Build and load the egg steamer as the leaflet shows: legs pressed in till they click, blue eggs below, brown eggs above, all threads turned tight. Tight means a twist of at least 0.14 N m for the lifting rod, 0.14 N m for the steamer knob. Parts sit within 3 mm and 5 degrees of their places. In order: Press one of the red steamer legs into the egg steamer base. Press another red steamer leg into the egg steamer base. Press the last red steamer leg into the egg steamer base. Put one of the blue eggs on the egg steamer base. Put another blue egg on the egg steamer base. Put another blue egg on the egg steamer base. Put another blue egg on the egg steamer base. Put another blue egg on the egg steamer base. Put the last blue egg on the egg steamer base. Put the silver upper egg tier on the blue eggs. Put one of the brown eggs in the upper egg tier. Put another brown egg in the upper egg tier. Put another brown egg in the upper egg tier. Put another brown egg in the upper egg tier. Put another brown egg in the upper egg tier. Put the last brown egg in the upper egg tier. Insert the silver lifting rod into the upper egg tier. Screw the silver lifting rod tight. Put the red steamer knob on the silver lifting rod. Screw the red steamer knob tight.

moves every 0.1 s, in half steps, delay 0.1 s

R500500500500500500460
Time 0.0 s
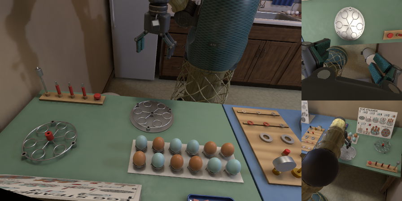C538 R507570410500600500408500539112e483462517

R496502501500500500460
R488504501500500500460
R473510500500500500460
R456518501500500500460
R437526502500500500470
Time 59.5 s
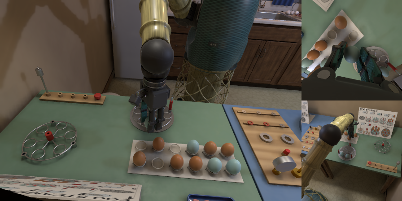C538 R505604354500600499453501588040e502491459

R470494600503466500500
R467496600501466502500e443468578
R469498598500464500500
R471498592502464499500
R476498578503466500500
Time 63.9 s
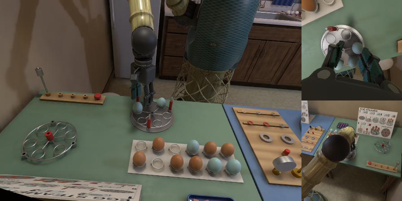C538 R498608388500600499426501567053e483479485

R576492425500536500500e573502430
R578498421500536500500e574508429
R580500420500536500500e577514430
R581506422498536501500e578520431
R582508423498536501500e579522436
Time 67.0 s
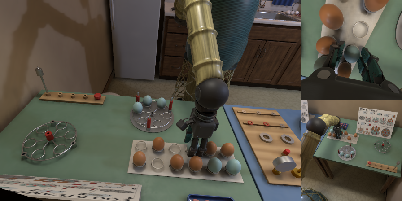C538 R545625344500600500498500600041e532498442

R500498500
R500492500
R500480500
R498464507498496501500
R494452515498492501500
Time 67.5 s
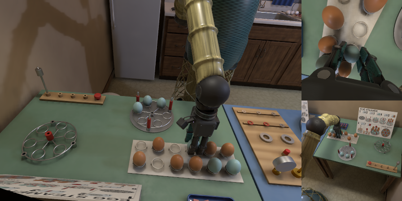C538 R545622344500600500498500600041e532497442

R486446531500488500500
R477448550502482499500e462450546
R466454568500476500500e450444557
R461460582500474500500
R460468590502474499500
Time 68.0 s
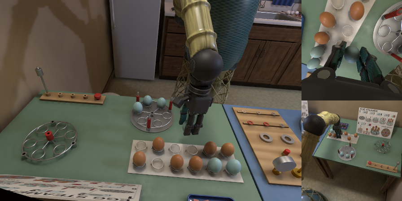C538 R538609356500600499481501598041e525484453

R460476590502474499500
R460482590501474502500e448458567
R464484585501474502500
R470488573503474500500
R478492557502478499500
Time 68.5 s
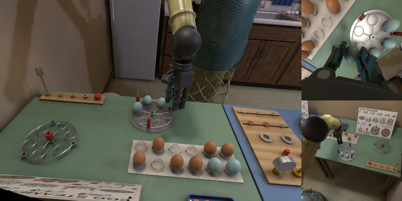C538 R528603380500600498458501591041e511471472

R484494539502484499500
R491496524503490500500
hold
hold
R500500500
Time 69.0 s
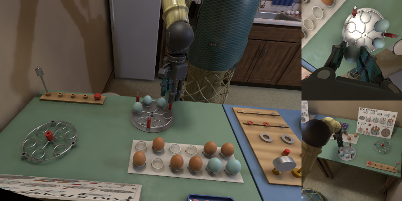C538 R525602388501600500448501586041e505468479

hold
R500500500
R502508499
R502520499
R500540500
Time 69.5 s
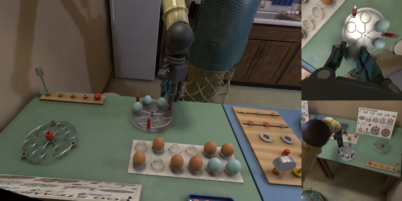C538 R525604388501600500448501586041e505469478

R500558500e498524471
R500568500e498530467
R500566500e500530467
R503552500e502524473
R503536500e503518480
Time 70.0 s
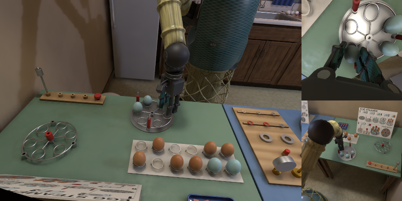C538 R525620388501600500448500586041e505475471

R500524500e503512488
R500518500e501508492
R500510500e501504494
Re502500499
hold
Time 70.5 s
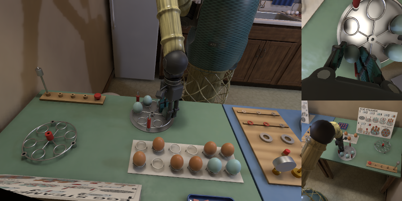C538 R525625388500600500449500586041e506479467

hold
R500500500
hold
hold
hold
R500500500500500500512
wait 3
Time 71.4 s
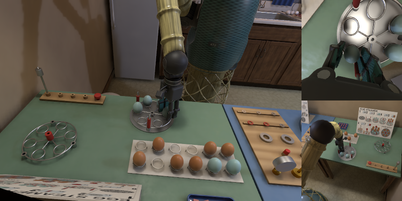C538 R525625388501600500448500586053e506479467

hold
R502492499
R503482500
R503462500
R502444499
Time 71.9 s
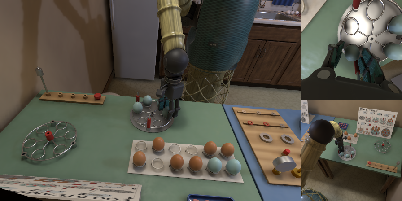C538 R525622388500600500448500586053e506478468

R504436489
R510440480500504500500e505482516
R522454459500510500500e516494495
R532468436500514500500e531508472
R542484416500518500500e546522451
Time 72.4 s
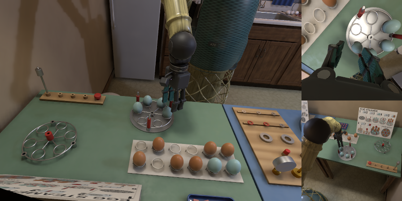C538 R528607381500600499453501588053e508472472

R549494406500522500500e554532439
R551502404500522500500e555542434
R552506403498522501500e558548434
R554508402498524501500e559552436
R554510402498524501500
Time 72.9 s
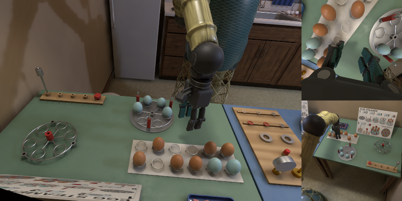C538 R542607355500600500472500596053e522482456

R554512405497522500500
R554514409497522500500
R548514421497522500500
R542512436498518501500
R529510456498514501500
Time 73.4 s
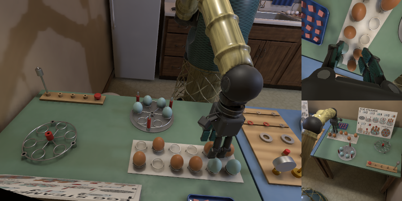C538 R556610332500600500492500600053e539499440

R517508472497510500500
R508504487
hold
hold
hold
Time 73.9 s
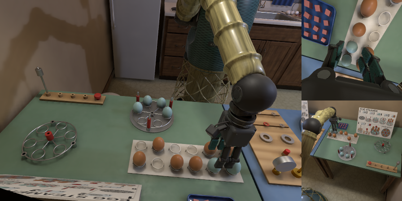C538 R559611326500600499498501600053e544505436

R500506500
R500516500e491512494
R500530500e492518493
R498540501
R498546501
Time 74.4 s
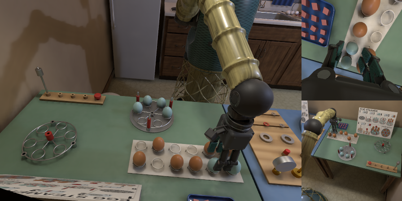C538 R559616326500600499498501600053e543507435

R500542500
R500532500
R501520502
R501508502
hold
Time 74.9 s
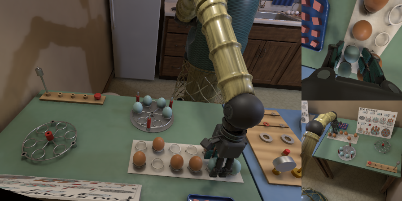C538 R559625326500600499498501600053e544512433

hold
R500500500500500500486
hold
hold
hold
R500494500
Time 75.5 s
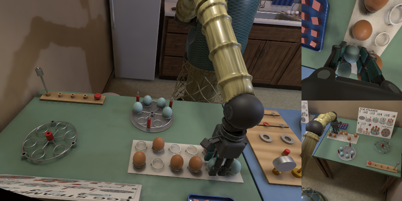C538 R559625326500600499498501600041e544513433

R500484500500502500500
R497468502500506500500
R490450507500508500500
R475442516502512499500
R453440530502518499500e470446530
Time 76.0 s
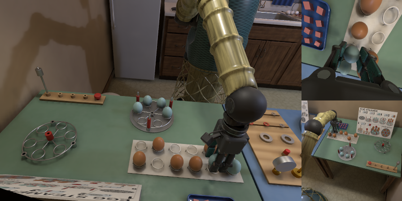C538 R558618327500600499502501600040e544508435

R434448545500520500500e457436540
R422458556500522500500e454434545
R417468562500522500500e453438548
R415474566503522500500e454444549
R414480569503522500500e456448548
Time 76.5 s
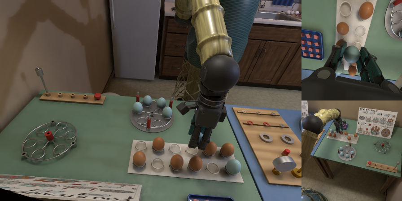C538 R540606339500600499520501598040e533491446

R416484571500522500500e459452548
R417488572500524500500e460456550
R417490572503524500500e460462547
R417492572503522500500
R421496574503520500500
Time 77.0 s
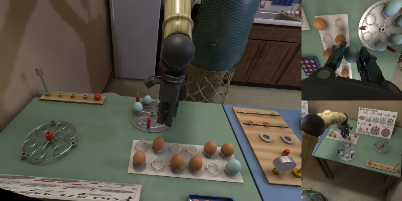C538 R517602359500600499541501591040e521478460

R430498570501520502500
R442500559500518500500e473478538
R459502546502512499500e476486528
R474504529503508500500e486492515
R488502514501504502500
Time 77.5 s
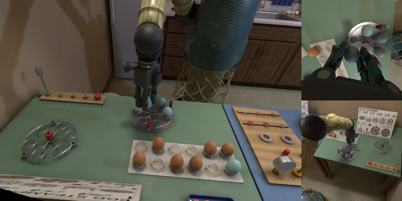C538 R500602376501600499556500583041e513471471

hold
R501498502
hold
R500498500
R500504500
R500512500
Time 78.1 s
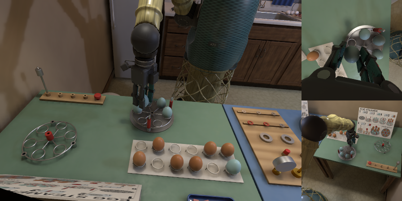C538 R498602378500600500557500582041e512470472

R500530500
R500550500
R500564500
R500568500
R500560500e491532474
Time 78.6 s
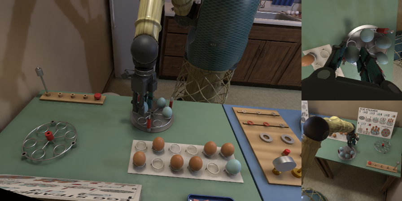C538 R498613378501600500557500582041e512475467

R500544500e491524482
R501530502e496516488
R503520500e498512491
R503514500
R500506500
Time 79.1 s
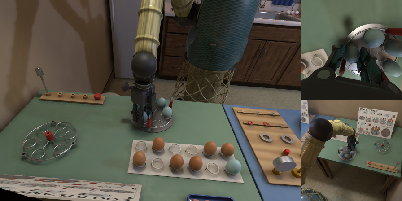C538 R498624378500600500557500582041e510481462

hold
hold
R500500500
hold
hold
hold
R500500500500500500512
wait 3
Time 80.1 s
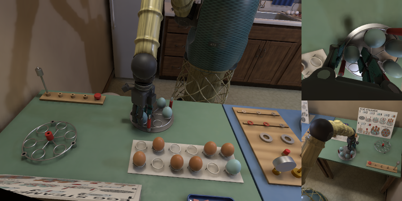C538 R498625378500600500557500582053e510482462

R502496499
R500490500
R500476500
R502458499
R508446491
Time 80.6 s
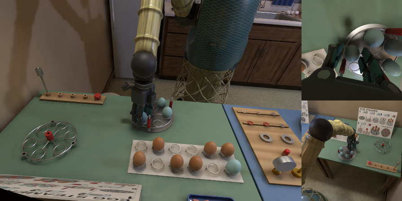C538 R498622378500600500557500582053e511480463

R520448480
R533460468500496500500
R551472452500492500500e527504482
R567482440500488500500e533516470
R576492435501484502500e537524462
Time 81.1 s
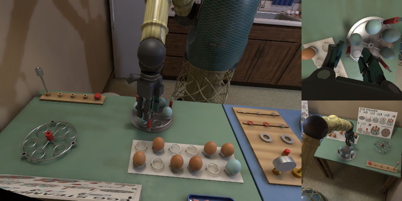C538 R505611370501600500555500584053e516477463

R582498433500480500500
R584500435499478498500
R585502436500478500500
R586504438498478501500e540534460
R590506440497478500500
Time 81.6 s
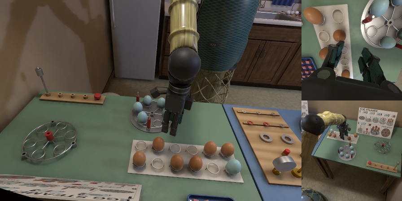C538 R527609353500600500539499592053e528484452

R587504442499478498500
R588504444500478500500
R591504444500478500500
R590506447499478498500e542546466
R588504451497478500500e539546468
